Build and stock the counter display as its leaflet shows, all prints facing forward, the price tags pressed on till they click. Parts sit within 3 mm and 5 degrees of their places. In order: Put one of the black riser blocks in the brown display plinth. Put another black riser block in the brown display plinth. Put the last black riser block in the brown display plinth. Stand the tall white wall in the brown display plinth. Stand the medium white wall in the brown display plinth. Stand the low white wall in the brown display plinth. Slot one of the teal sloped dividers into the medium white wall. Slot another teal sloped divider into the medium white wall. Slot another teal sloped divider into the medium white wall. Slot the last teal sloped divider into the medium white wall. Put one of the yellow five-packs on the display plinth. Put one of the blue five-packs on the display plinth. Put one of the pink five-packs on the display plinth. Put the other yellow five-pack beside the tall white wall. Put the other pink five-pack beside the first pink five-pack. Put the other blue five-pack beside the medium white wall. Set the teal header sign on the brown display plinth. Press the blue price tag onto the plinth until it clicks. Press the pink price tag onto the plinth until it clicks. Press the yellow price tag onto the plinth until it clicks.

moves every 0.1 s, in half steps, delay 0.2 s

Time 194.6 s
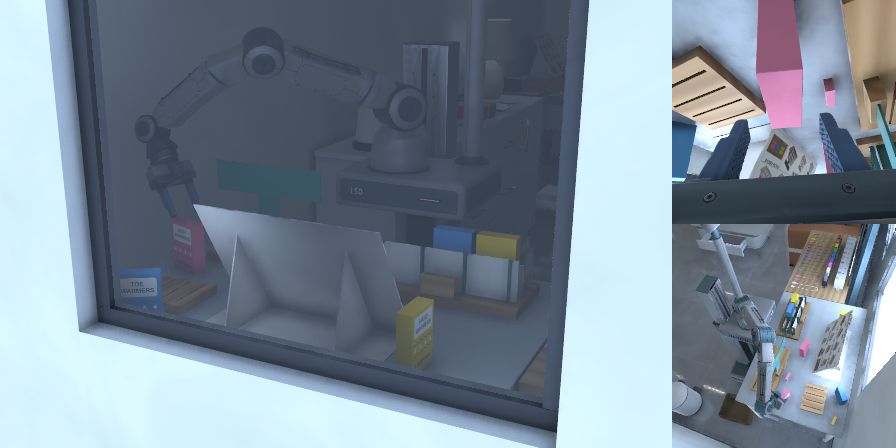C518 R410650755538582457574501568060e460554763

hold
R500498500
hold
hold
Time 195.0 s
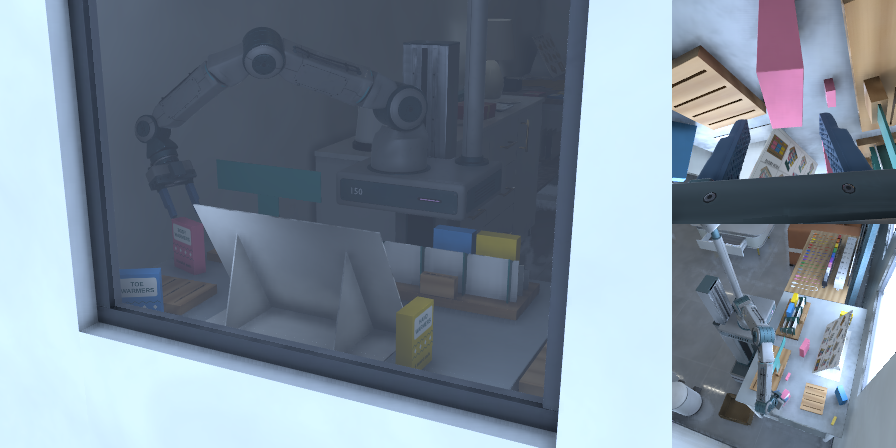C518 R410650755538582458574501568060e460554763

hold
R502522500
R502542500
R502544500
R500532500
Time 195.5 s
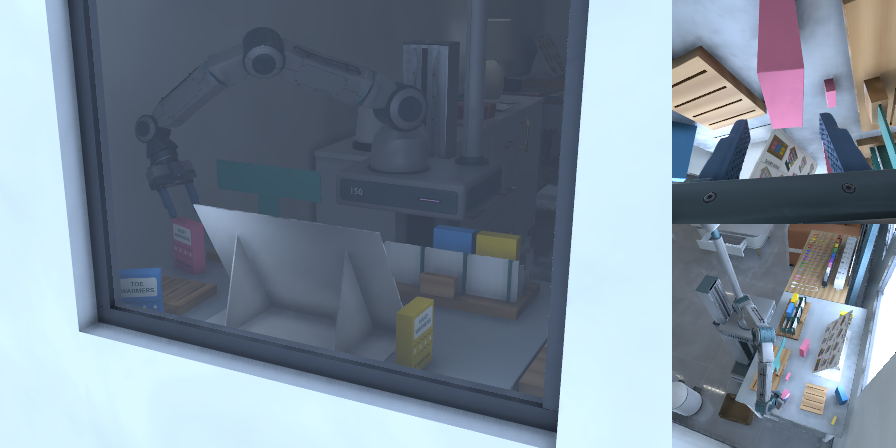C518 R410651755538582458574501568060e460555763

R500518498
hold
R502500500
R502498500500500500471
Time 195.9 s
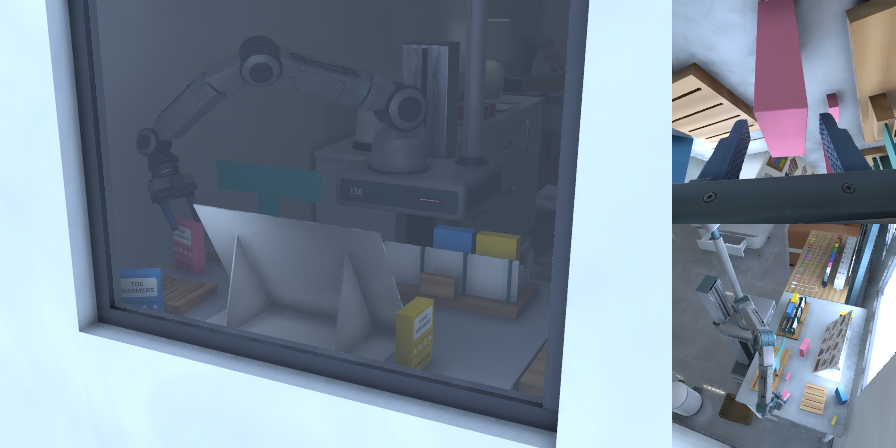C518 R410658755538582458574501568060e458559763

hold
hold
hold
hold
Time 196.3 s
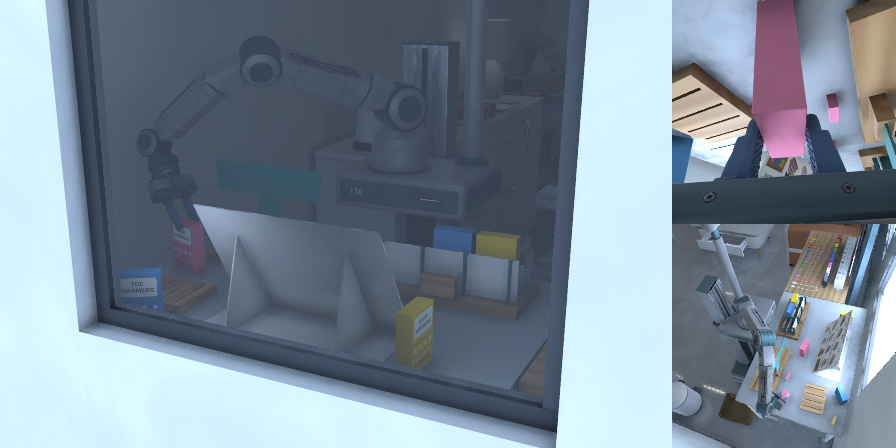C518 R411658755538582458574501568033e458559763

R500500500500500498497
hold
hold
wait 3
R502502502
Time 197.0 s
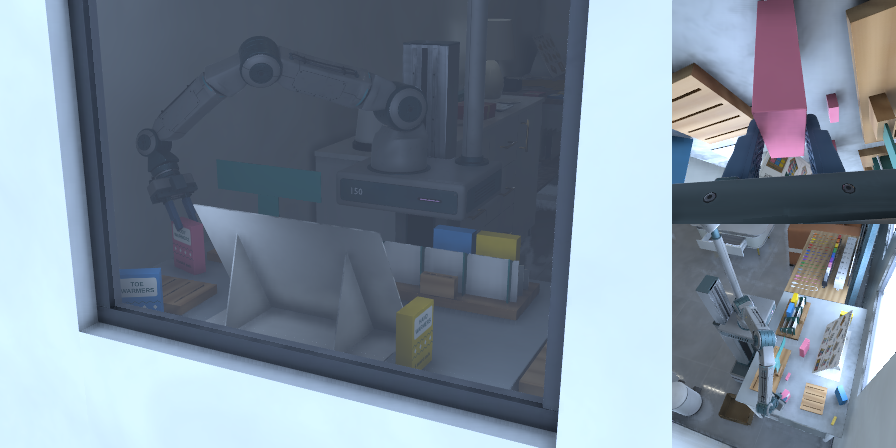C518 R410658755538582458574500568034e458559763

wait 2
R500502500
hold
R500498500500500500505
R502478500
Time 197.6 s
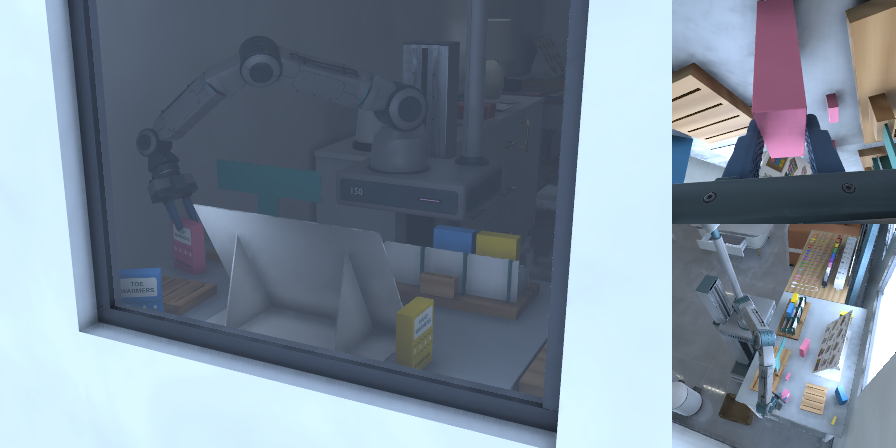C518 R411658755538582458574501568034e458559763

R505448497500498500500
R517414489500482500500e527452481
R531396478500464500500
R554398460500450500500
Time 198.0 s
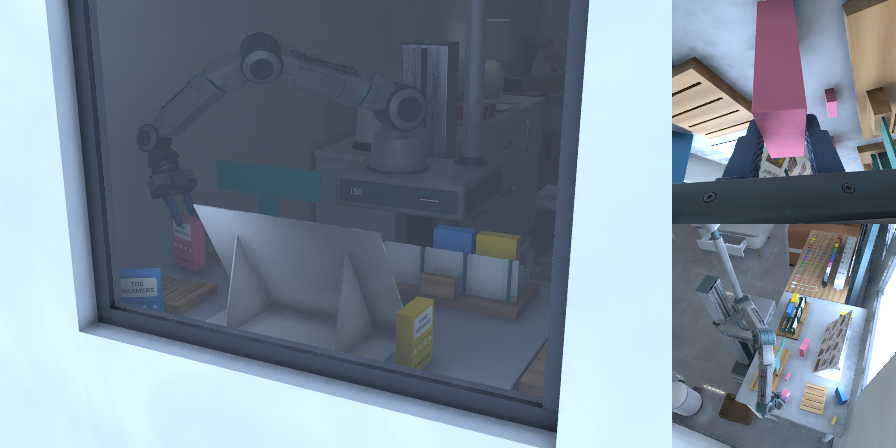C518 R411653755538582458573501568034e459556763

R573410446500440500500
R588430435500432498500
R595450429500426498500
R598466425500422498500
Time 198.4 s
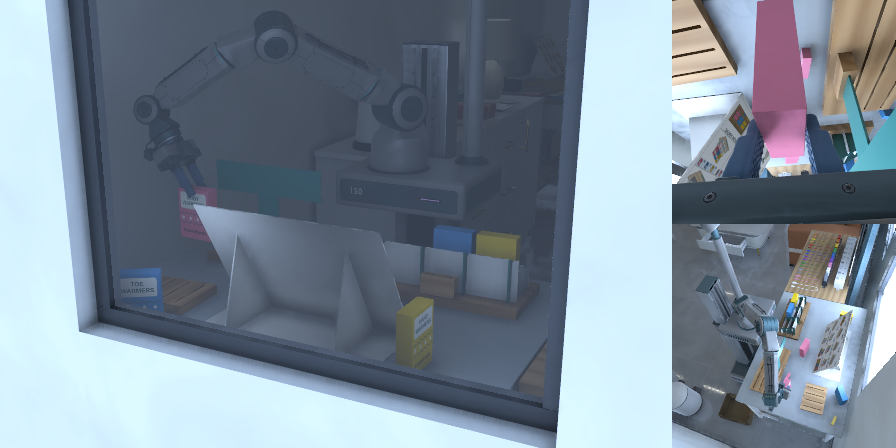C518 R421633748550583473547500588034e469543755

R598476425500420500500
R598482427500420500500
R596486433500420498500
R595486441500420498500e582476452
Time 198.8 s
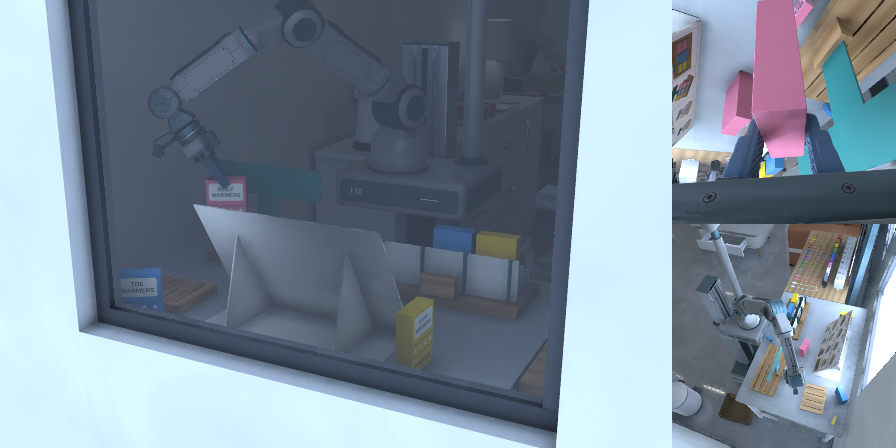C518 R441625732556583504493499600034e484534743

R595486447498420500500
R599486458498420500500
R601486469500420498500
R601486479500420498500
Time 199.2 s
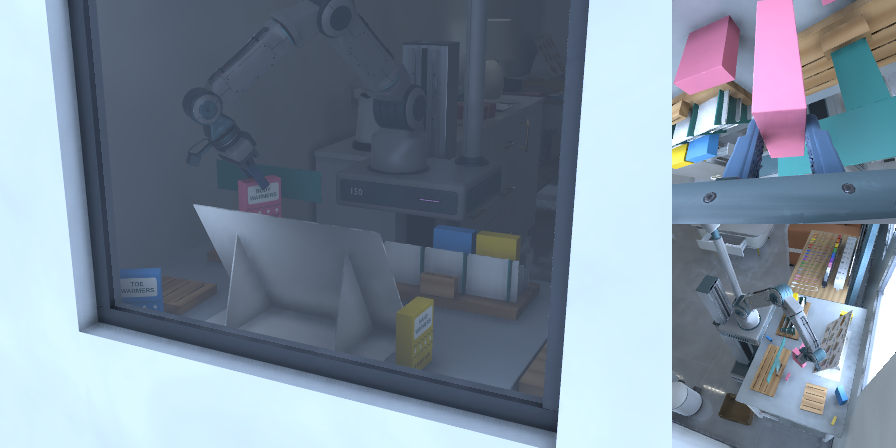C518 R462623719544582535439499579034e502528734

R603486486500420500500
R605484496500422500500
R607484507500422500500
R607484517500422498500
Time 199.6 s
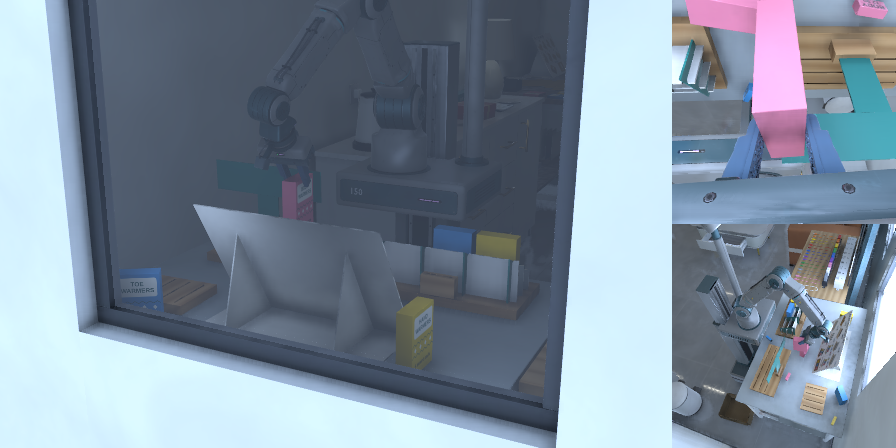C518 R483620714517582554405499531034e521518734

R609486524500422498500
R611486528500422500500
R614488529500424500500
R616496529500430500500
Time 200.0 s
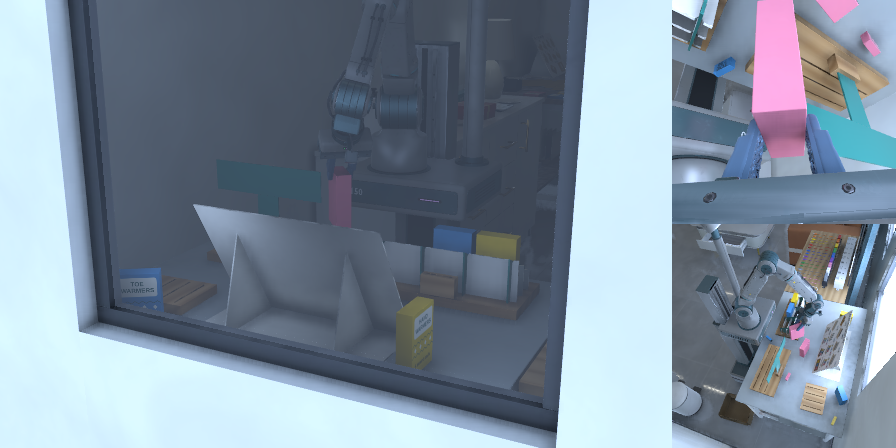C518 R506617717484582555404499473034e537508744

R614508529500436500500
R608526530502440498500
R597544525502448498500
R568560517500466500500
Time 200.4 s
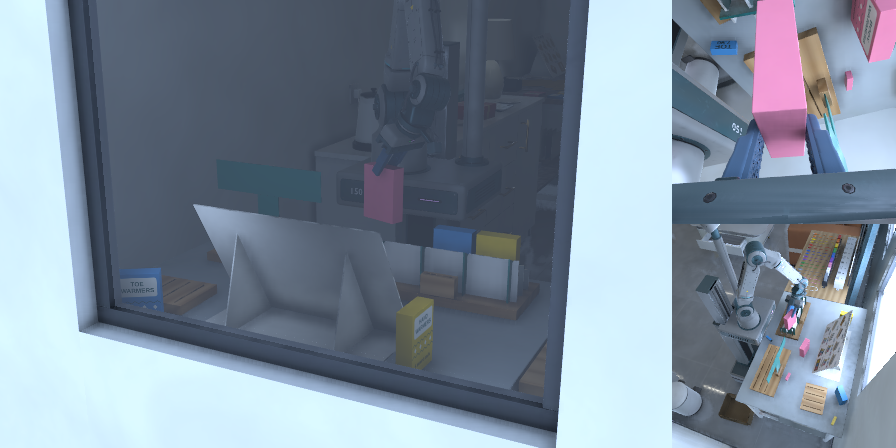C518 R531617723458582538431498428034e549502757

R537562510500484500500
R513540505
hold
hold
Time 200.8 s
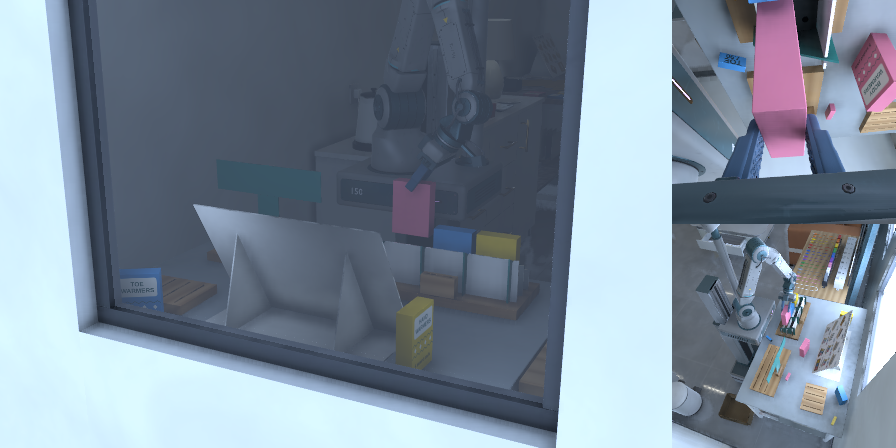C518 R547629726449582526453499412034e557505752

hold
hold
hold
hold
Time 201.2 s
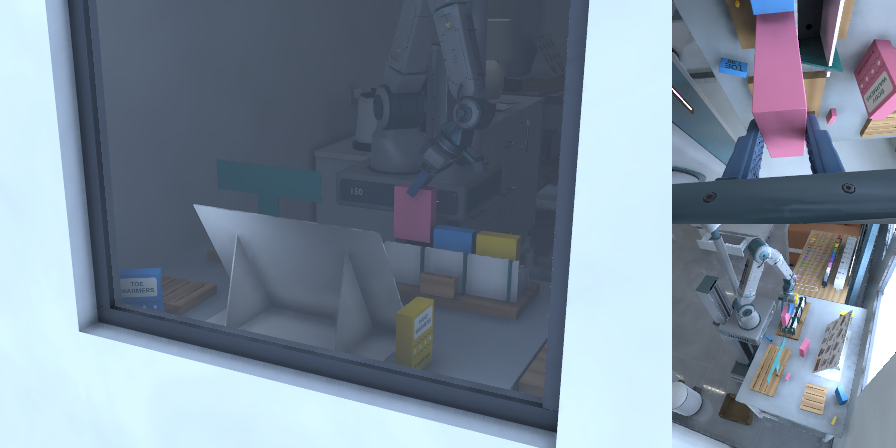C518 R547630727449582526453499412034e558506750

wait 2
R498514500
R498530500
R500538500
R500538500
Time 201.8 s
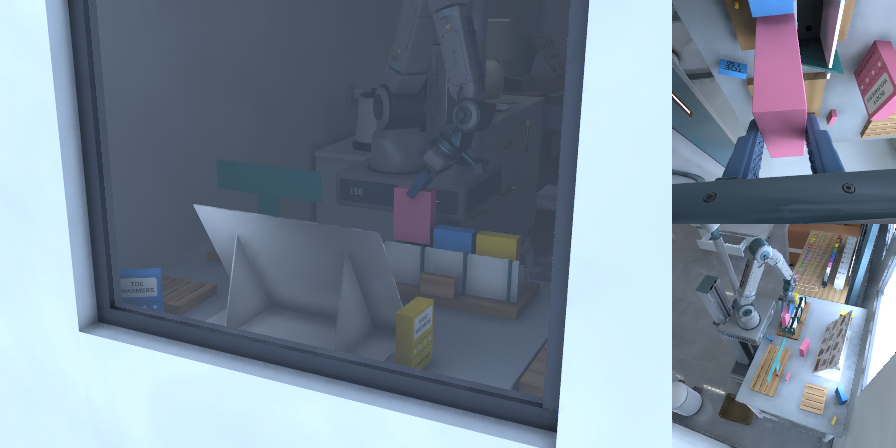C518 R547632727449582526453499412034e558506749

R500540500
R500544500e523528462
R500550500e525532460
R500550500e523536460
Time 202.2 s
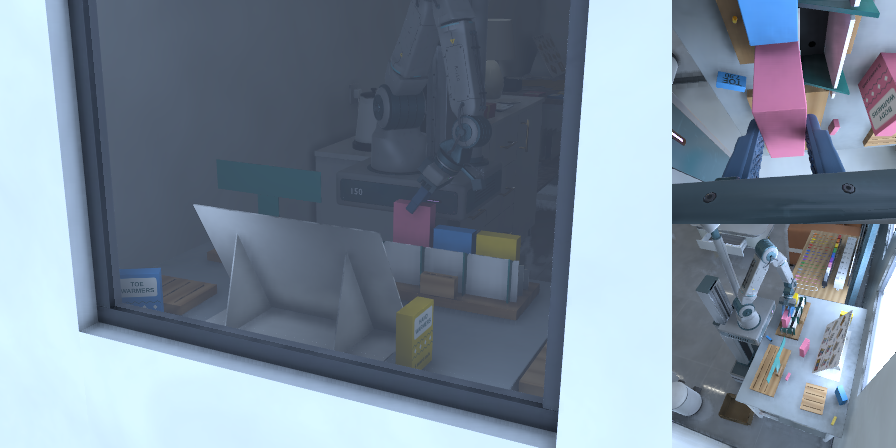C518 R547641726449582526453499412034e561511742

R500542500e517530467
R500530500e513522478
R500514500e506512489
Re502504498
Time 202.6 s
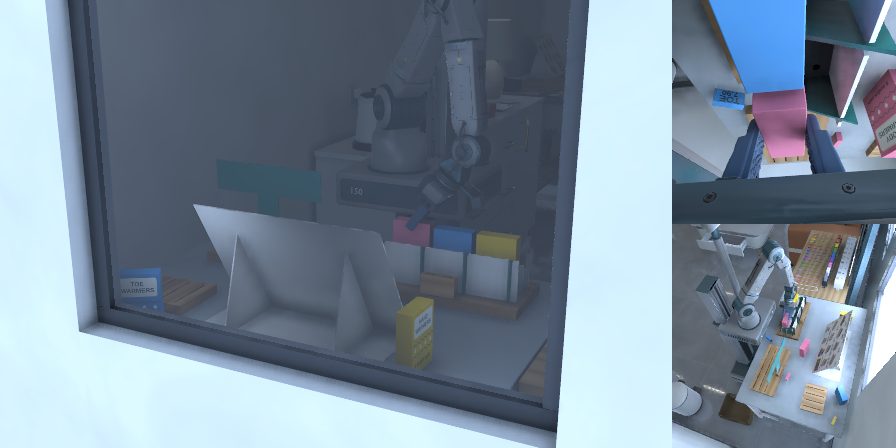C518 R547651726449582526453499412034e566518734

R500500502
hold
R500500502502500498511
R500500500502500498500
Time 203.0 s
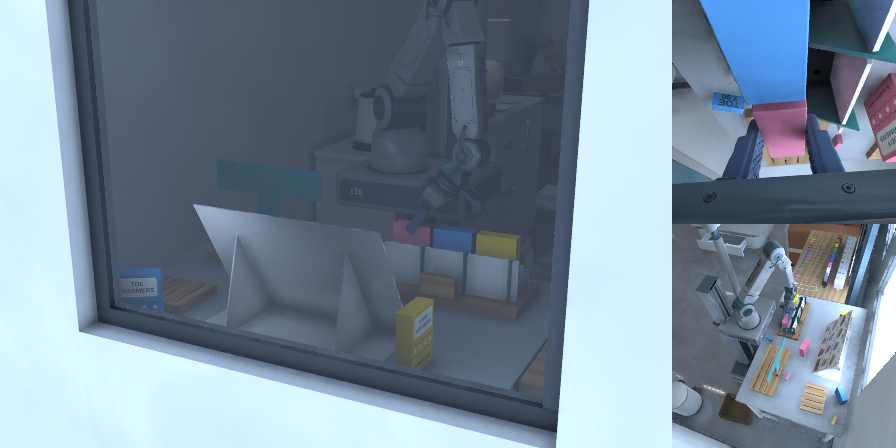C518 R547653726449582526453499412034e567520732

hold
R500500500
hold
hold
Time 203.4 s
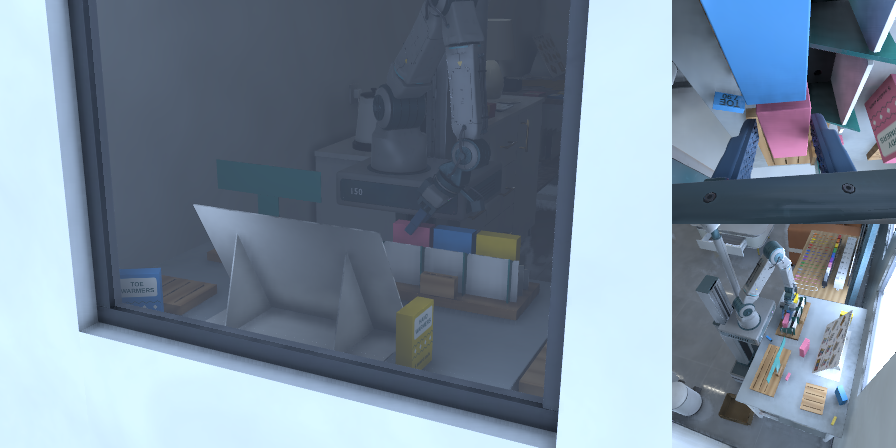C518 R547653726449582527453500412045e567520732

hold
hold
R500476500
R499450496
R500434473495508495500
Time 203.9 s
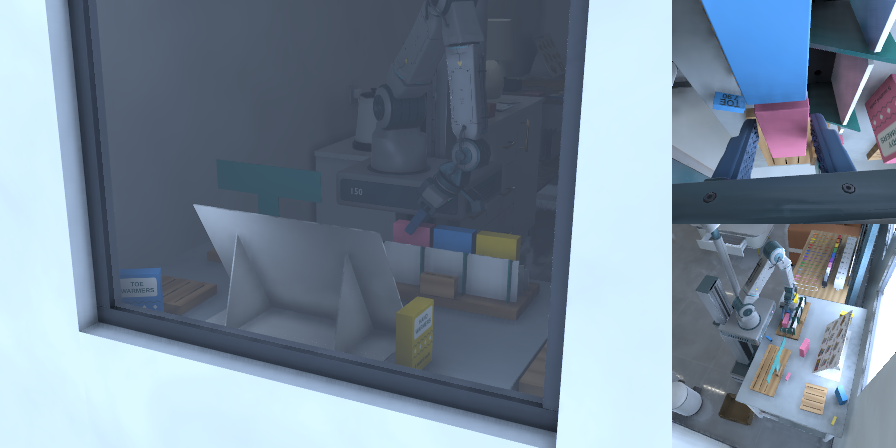C518 R547653726449582527453500412045e567520732

R504436446492518488500
R505456409488532481500
R505480382481542473515
R506498368474552470500
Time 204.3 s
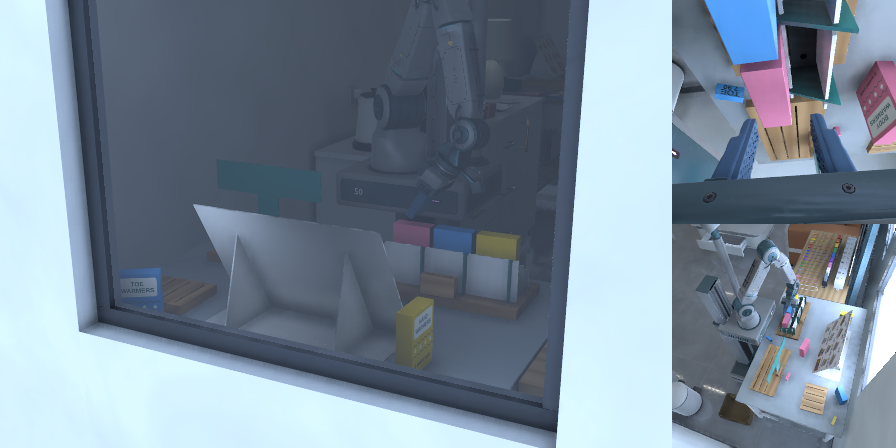C518 R547640721454585527448499415045e559512740

R507508364468558470500
R505512364461560473500
R505514364456562476500
R503514365453564482500
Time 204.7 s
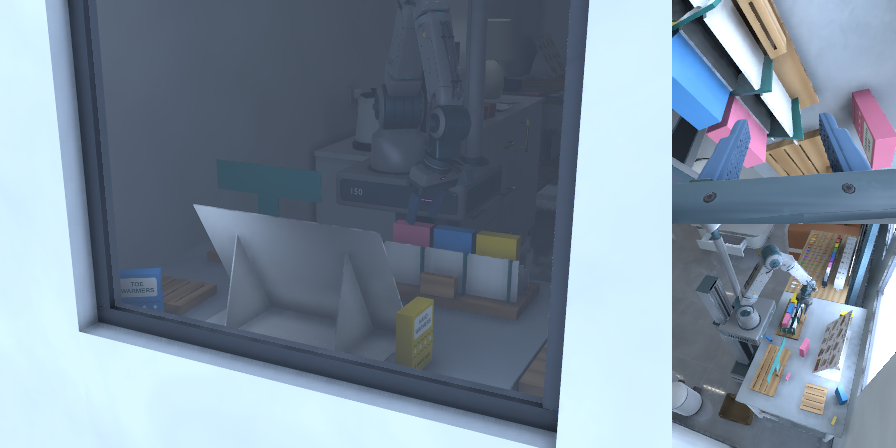C518 R548638694482596522421500439060e549514736

R499514365452564485500
R495514362451564491500
R491512361449564497500
R487514360450562504500
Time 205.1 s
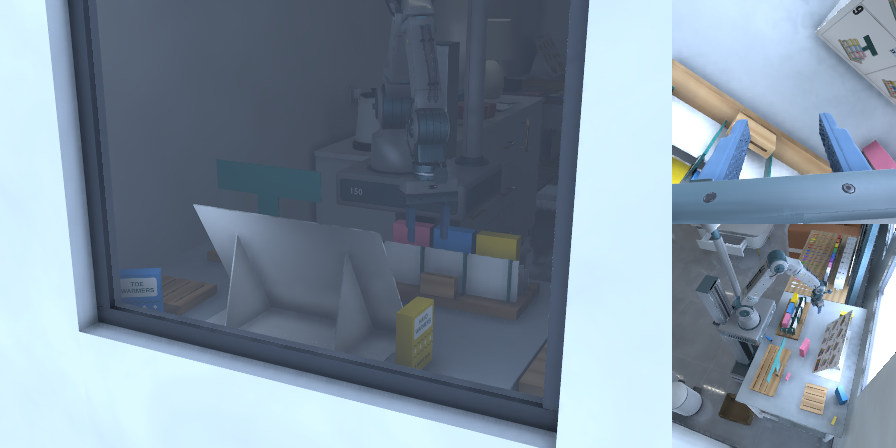C518 R548641666500600494402499481060e544518730

R483516363453558510500
R474520365458552513500
R468522374464546513500
R464526402475532511500
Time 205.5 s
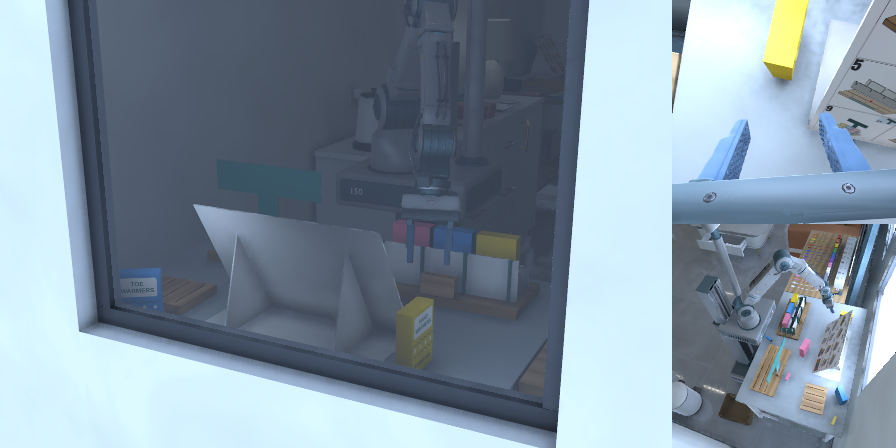C518 R545643636489592462403499526060e558528721

R465526433484518509500
R477516466491508504500
hold
hold
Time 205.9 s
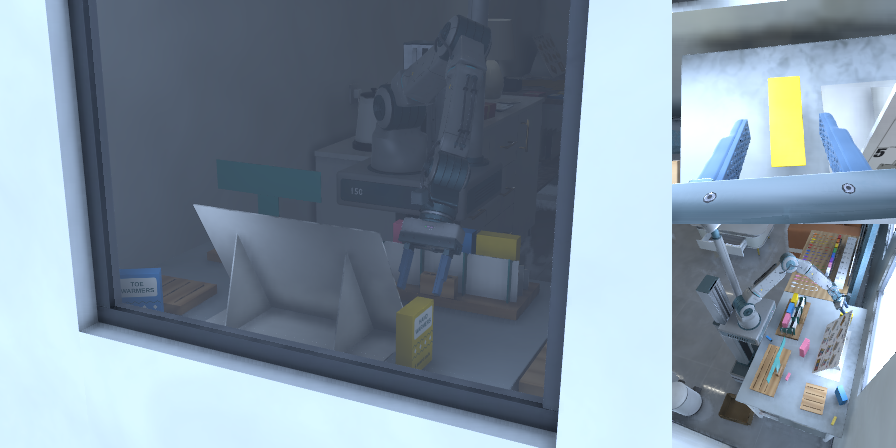C518 R538648615472582451413499549060e572546712

hold
hold
hold
R500522500
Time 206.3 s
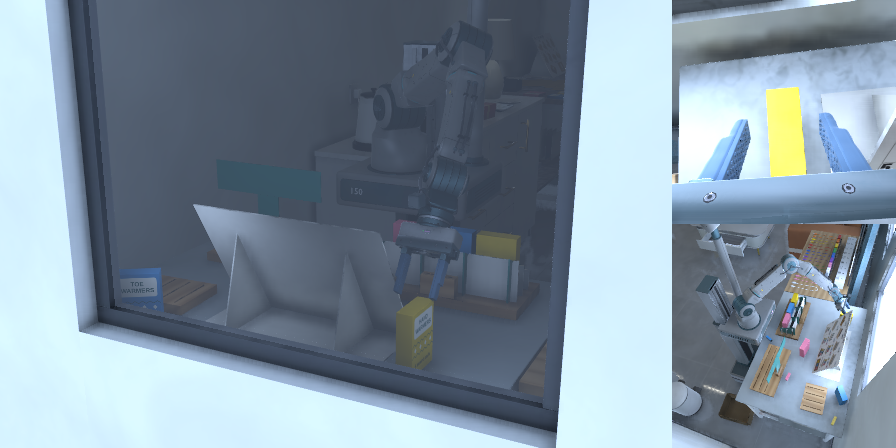C518 R537649614471581450413500550060e572548711

R500544500
R498546500
R500532502
R500516502
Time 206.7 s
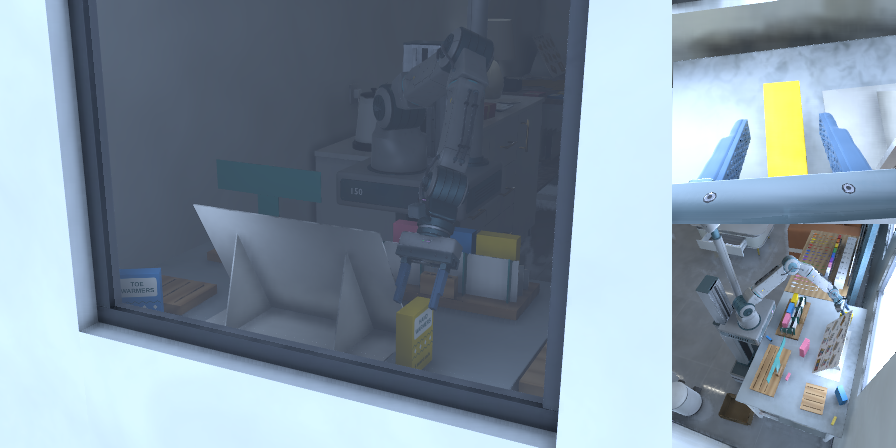C518 R537655614471581450413500549060e572551710

hold
hold
R500500502500500500471
hold
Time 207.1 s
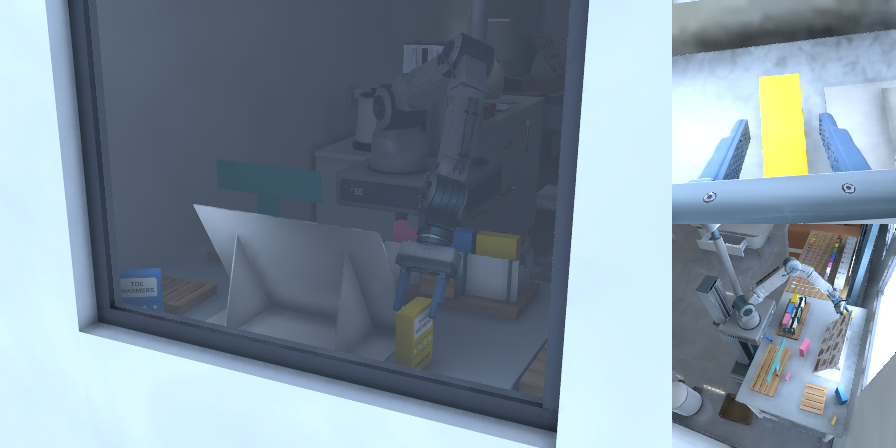C518 R537658614471581450413500549060e573554708

hold
hold
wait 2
R506478510500498500496
R515454524500492500500
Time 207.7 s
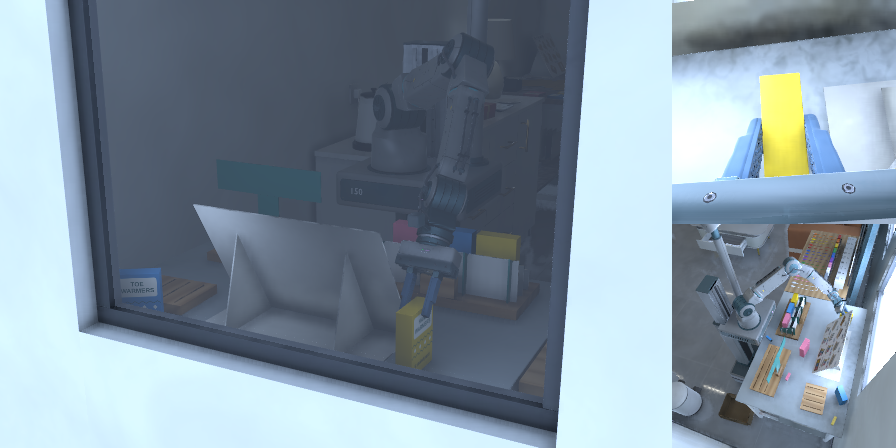C518 R537658614471581450413500549033e573554709

R536436551500476500500
R552436579502458500500
R563438598500444500500
R570442603500434500500
